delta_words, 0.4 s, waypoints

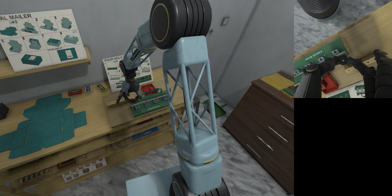R -106 685 657, -1 100 -1, -99 -1 14, 21, tips 0 -23 175, 30 99 175, 0 21 177, -30 98 175. Camera 1635, 0 71 70, 100 0 0

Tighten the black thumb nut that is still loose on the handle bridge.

R up 3 away 4 tipaway 0 close 2t500499500i500500500m500500500r500500500
